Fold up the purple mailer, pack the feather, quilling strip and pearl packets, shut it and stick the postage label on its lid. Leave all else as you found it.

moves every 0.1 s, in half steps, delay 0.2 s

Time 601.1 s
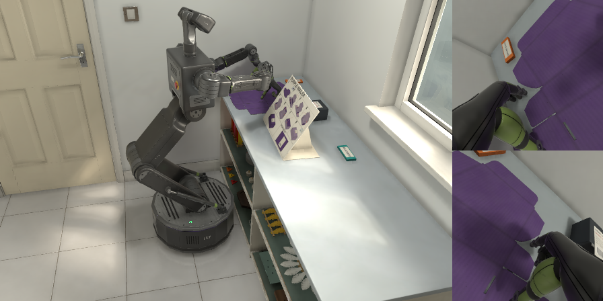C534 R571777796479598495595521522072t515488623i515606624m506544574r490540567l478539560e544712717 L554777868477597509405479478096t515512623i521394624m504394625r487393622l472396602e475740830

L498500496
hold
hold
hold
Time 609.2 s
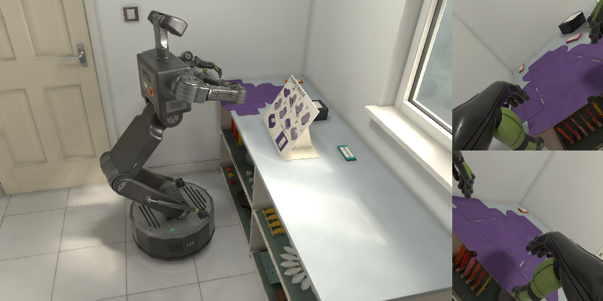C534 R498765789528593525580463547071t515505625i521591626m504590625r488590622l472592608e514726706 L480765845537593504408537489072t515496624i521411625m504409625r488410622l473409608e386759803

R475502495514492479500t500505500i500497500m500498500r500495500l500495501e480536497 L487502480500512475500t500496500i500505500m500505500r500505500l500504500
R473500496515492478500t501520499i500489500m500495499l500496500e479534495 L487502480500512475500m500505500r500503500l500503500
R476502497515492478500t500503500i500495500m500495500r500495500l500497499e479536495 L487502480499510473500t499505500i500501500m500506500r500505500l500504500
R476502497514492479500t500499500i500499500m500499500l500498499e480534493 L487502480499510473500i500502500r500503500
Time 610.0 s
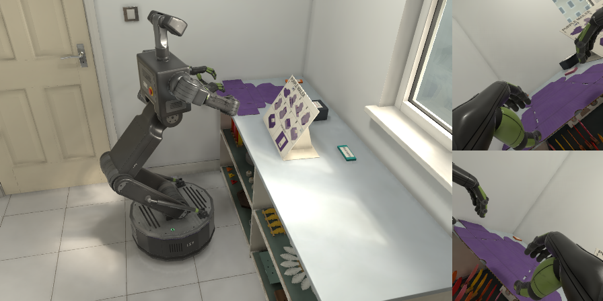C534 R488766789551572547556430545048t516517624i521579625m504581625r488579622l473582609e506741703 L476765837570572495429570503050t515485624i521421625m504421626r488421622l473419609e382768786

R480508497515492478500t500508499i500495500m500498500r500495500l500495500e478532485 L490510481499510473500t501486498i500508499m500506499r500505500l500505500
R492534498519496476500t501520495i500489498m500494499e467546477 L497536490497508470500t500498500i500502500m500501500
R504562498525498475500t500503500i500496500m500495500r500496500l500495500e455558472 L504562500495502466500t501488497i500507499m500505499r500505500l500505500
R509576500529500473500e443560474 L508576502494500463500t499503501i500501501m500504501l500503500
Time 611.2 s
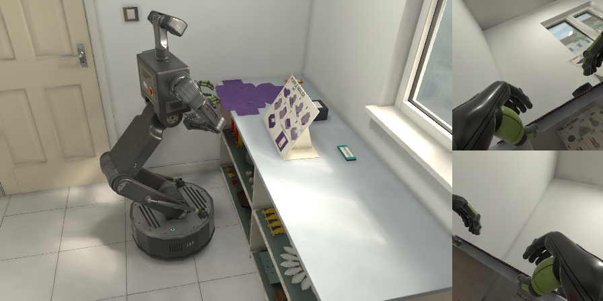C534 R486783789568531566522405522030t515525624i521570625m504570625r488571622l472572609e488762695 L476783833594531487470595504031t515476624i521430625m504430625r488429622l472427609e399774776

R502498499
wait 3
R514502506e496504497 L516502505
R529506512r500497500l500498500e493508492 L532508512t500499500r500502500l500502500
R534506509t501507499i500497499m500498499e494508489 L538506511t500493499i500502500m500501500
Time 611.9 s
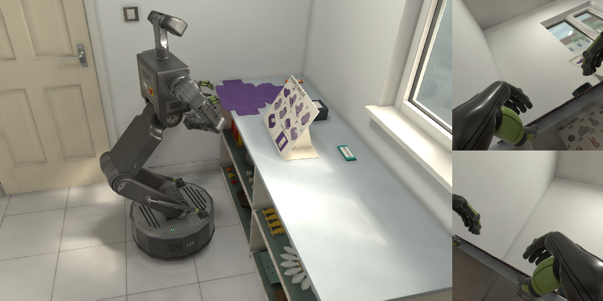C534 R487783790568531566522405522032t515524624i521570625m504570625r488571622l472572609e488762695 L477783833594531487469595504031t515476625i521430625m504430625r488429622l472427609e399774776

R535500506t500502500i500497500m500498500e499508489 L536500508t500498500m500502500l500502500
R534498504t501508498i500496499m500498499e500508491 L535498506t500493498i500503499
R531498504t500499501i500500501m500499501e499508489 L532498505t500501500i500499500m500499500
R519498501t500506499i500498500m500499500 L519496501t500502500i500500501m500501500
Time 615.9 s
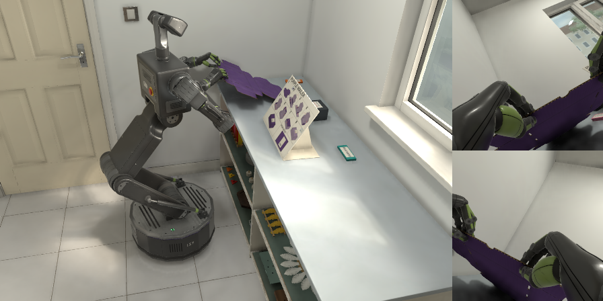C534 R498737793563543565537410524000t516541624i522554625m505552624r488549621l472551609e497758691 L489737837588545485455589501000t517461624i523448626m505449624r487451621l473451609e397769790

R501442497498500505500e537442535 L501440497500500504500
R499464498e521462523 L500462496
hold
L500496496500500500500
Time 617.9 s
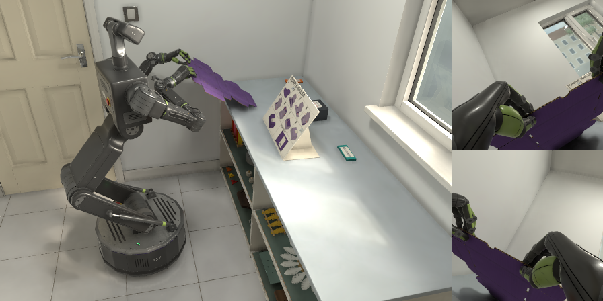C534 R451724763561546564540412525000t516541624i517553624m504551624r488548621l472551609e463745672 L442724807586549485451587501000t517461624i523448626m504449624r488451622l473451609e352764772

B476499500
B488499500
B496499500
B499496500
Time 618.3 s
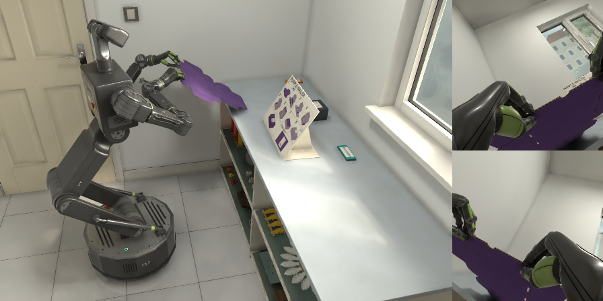C534 R439724756561546564540412525000t515541624i517553624m504551624r488549621l472551609e448745663 L429723799586548485451587501000t517461624i523448626m504449624r488451622l473451609e338764763

Rt498523489i503484493m501494497r500499500 B498491500
R498496492501500502500 Lt500475488i496520491m501504498r500505497 B496486500
B495481500
B493476500
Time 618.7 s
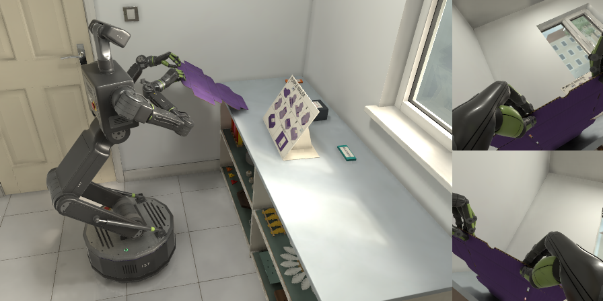C534 R440725754561547564541412526000t515541624i518553624m504551624r488549621l472551609e448745660 L431724798586549485451587500000t517461624i523448626m504449624r488451622l472451609e338764761

B492472500
Lr502506497 B491468499
B490465500
B488461500
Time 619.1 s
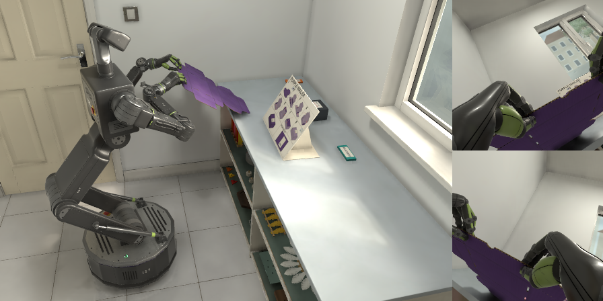C534 R443725742561547564541412525000t515541624i519554625m504551624r488549621l472551609e451745650 L433724786586549485451587501000t516461624i522448626m504449624r487451621l472451609e340764750

Lr500505497 B487456500
B487453500
B486450500
Rt497523489 B484446499
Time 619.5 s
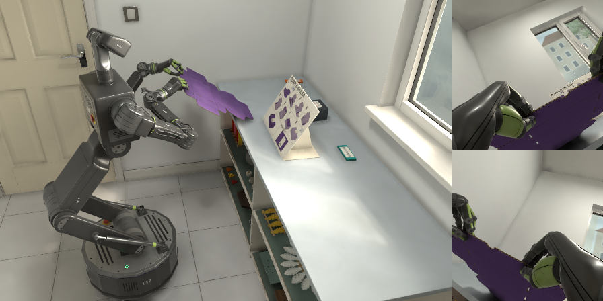C534 R447725724561547564541412525000t515541624i519554625m504551624r488549621l472551609e455745633 L438724767586549485451587501000t516461624i522448626m504449624r488451621l472451609e344764733

B483443499
B483441500
B483438500
B482436500
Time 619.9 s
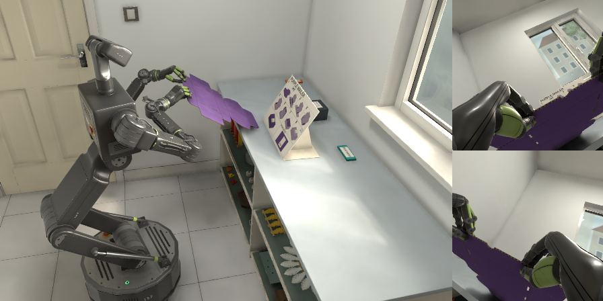C534 R453725699561547564541412525000t515541624i519554625m504551624r488549621l472551609e461745609 L444724743586549485451587501000t516461624i522448626m504449624r487451621l472451609e350764709

B481435500
B480433500
B480431500
B480430500
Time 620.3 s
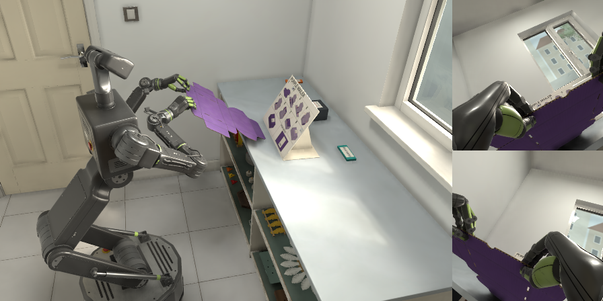C534 R460725670561547564541412525000t515541624i519554625m504551624r488549621l472551609e467745580 L451724714586549485451587501000t516461624i522448626m504449624r487451621l472451609e357764681

B480430499
Rt496523489 B480429499
B479429500
Lt499475489r502506497 B479429500
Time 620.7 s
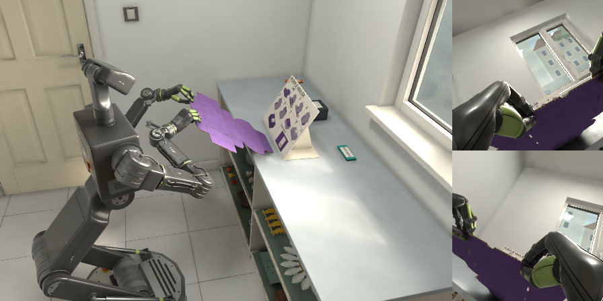C534 R468725639561547564541412525000t515541624i519554625m504551624r488549621l472551609e475745549 L459724682586549485451587501000t516461624i522448626m504449624r487451621l472451609e365764650

B480430500
B480431500
Lr500504498 B480432500
B481433500
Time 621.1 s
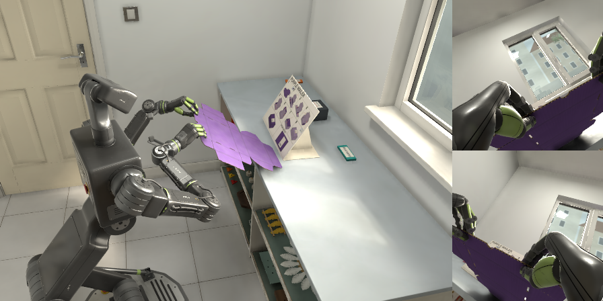C534 R475725607561547564541412525000t515541624i519554625m504551624r488549621l472551609e482745517 L466724650586549485451587501000t516461624i522449626m504449624r488451621l472451609e372764618

B482435500
Lr501505497 B482437499
B482439499
B483442500
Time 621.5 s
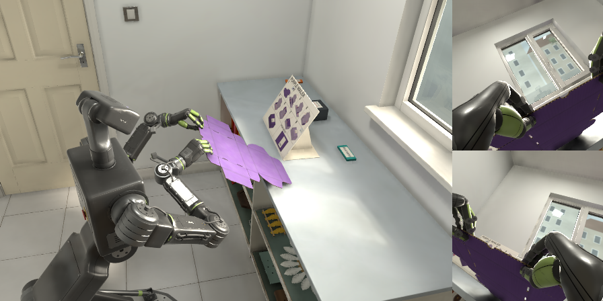C534 R483725577561547564541412525000t515541624i519554625m504551624r488549621l472551609e489745487 L473724621586549485451587501000t516461624i522449626m504449624r487451621l472451609e379764588

Rt495522490i500483492 B484445500
B485448500
B486451500
R499498498t495524489i495487494r500498499 B487454500
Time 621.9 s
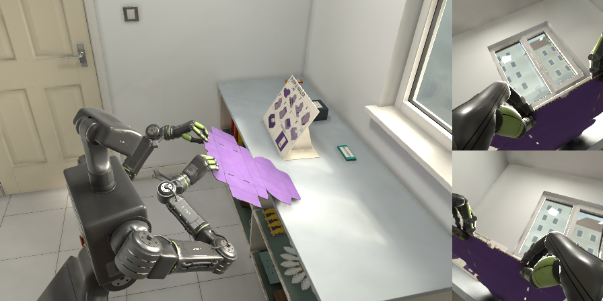C534 R489725551561547564541412525000t515540624i524553625m504551624r488549621l472551609e496745461 L479724595586549485451587501000t516461624i522449626m504449624r488451621l472451609e386764561

B488458500
B489461500
Ri498484493r501497499 B490465500
B491470500
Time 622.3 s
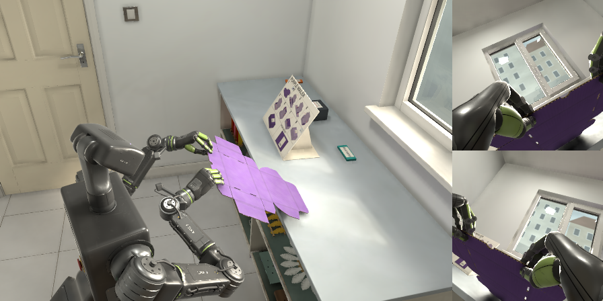C534 R493725531561547564541412525000t515540624i522554625m504551624r487548621l472551609e500745440 L484724575586549485451587501000t516461624i522449626m504449624r488451621l473451609e391764540

B492475500
Ri493486493r500499499 B494479500
B495483500
Lm500505497 B496487500
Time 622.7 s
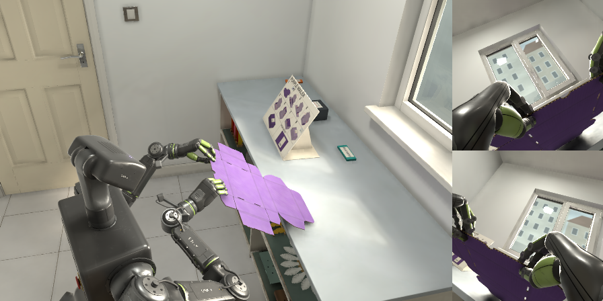C534 R496724518561547564541412525000t516539624i527553625m505550623r488547621l472551609e504745426 L487724562586549485451587501000t516461624i522449626m504449624r488451621l472451609e394764527

Rt497524489i497484493r501497499 B498492500
hold
Ri500483492 B505497500
B514491499
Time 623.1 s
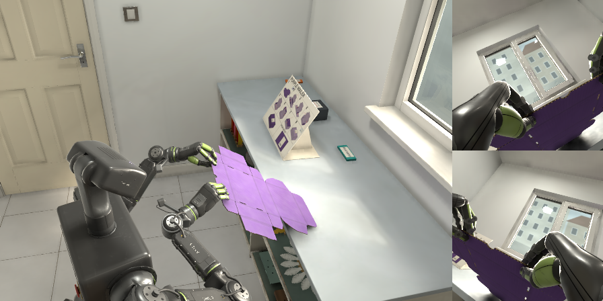C534 R497724513561547564541412525000t514540624i518553624m504551624r488548621l472551609e505745420 L488724557586549485451587501000t516461624i522449626m504449624r488451621l473451609e395764521

B524484500
B533478500
B541473500
B548470499
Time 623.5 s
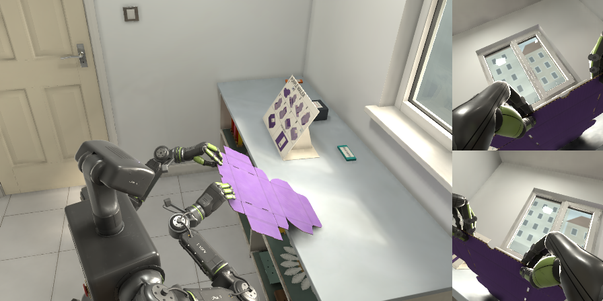C534 R505724513561547564541412525000t514540624i521553625m504551624r488548621l472551609e512745419 L496724556586548485451587501000t516461624i522449626m504449624r488451621l472451609e402764520

B552468500
B553466500
B552466500
B550468499
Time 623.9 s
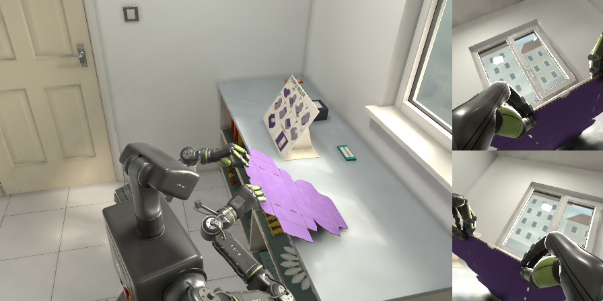C534 R532725511561547564541412525000t514540624i521553625m504551624r488548621l472551609e536745418 L523724555586549484451587501000t516461624i522449626m504449624r488451621l472451609e426764519

B545471500
B539476500
B530481500
B521487500
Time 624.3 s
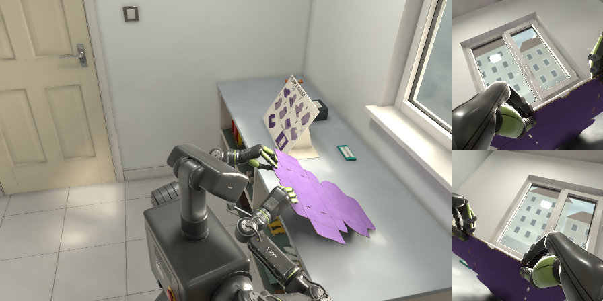C534 R558725510561547564542413525000t514540624i521553625m504551624r488548621l472551609e562745416 L549724553586549484451587501000t516461624i522449626m504449624r488451621l472451609e452764517

B510493500
hold
hold
hold
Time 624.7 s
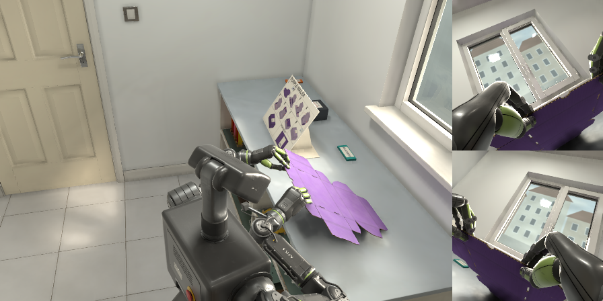C534 R567725509561547564542412525000t514540624i521553625m504551624r488548621l472551609e574745416 L558724553586549484451587501000t516461624i522449626m504449624r488451621l472451609e464764516

hold
Rt498524489i499484492m500495497r500496498
hold
hold
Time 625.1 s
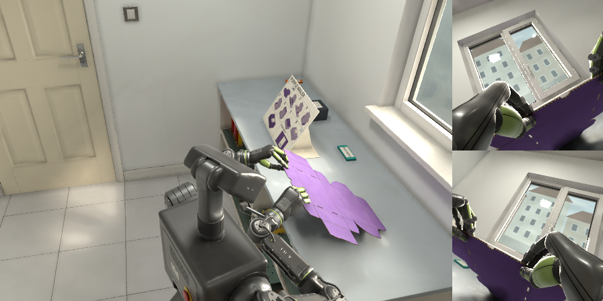C534 R566725509561547564541412525000t514540624i521553625m504551624r488548621l472551609e573745416 L557724553586549484451587501000t516461624i522449626m504449624r488451621l472451609e464764516

Ri497485493m500496498r501498499
hold
hold
R499516498i502483492r501496498e504496500 L497516499501500497500
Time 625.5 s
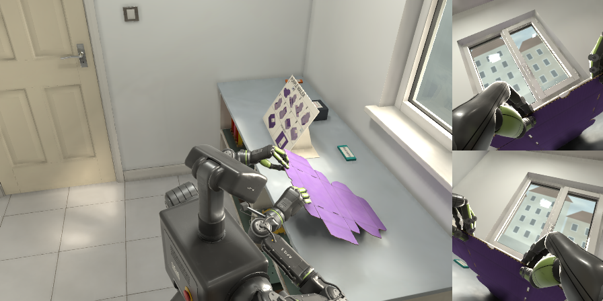C534 R566725509561547564541412525000t515540624i519553625m504551624r488548621l472551609e574745415 L557724553586549484451587501000t516461624i522449626m504449624r488451621l472451609e464764516

R493544499502500495500e502504495 L491544500502500495500
R491560500502500492500e494516489 L488560502502498495500
R489564501502498495500i498485493e487522489 L488564502502498495500t499475488r501504498
R489566501502498495500 L488564502501498493500
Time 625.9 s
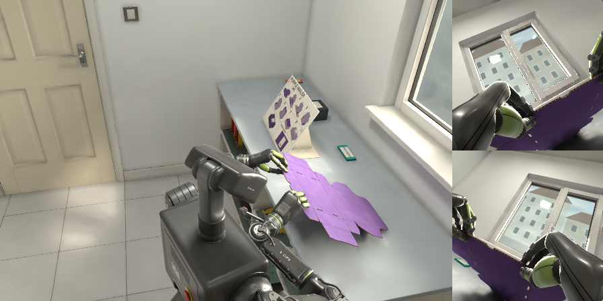C534 R565731510562545564539411524000t515540624i523553625m504551624r488548621l472551609e574745415 L556731553587547485453588501000t516461624i522449626m504449624r488451621l472451609e464766513

R490566503501498493500e473536483 L488564502501498493500
R490564503501498493500i495487494r501496497e463546477 L489564501502500495500
R491564500502498495500e462544480 L491564500502500495500
R493564499502500495500t498524489i497486493e462540480 L492564502502500495500
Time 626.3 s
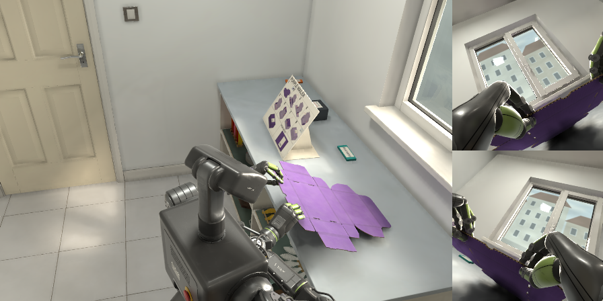C534 R563746511564541565534409524000t515539624i524552625m504551624r488548621l472551609e570751412 L554745554590542486458591501000t516462624i522449626m504449623r488451621l472451609e464770504

R496564500501500493500t499524489i500485493r500496498e463534481 L494564501502498495500
R497564499501500493500e461532482 L496564500502498495500
R499566498502500495500e467524488 L497566499502500495500
R499562498503500494500 L499562498502500495500
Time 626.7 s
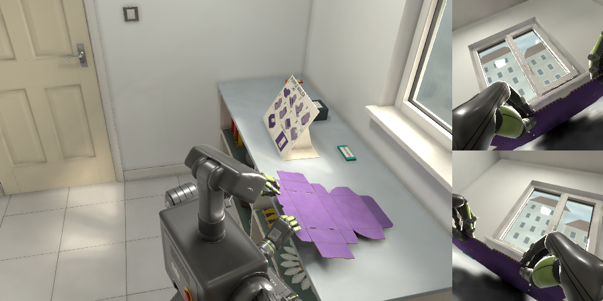C534 R562761511565537566529407524000t514539624i523552624m504551624r488548621l472551609e561760407 L552760555592538487462593502000t516462624i522449626m504449623r488451621l472451609e466773499

R499558498503500494500 L499558498502500495500t499474489r501503498
R499554498502500495500e470516498 L499554498503500496500
R499548498e470516498 L499548498503500496500
R498544496501500497500e477508503 L499544498501500497500r500502499
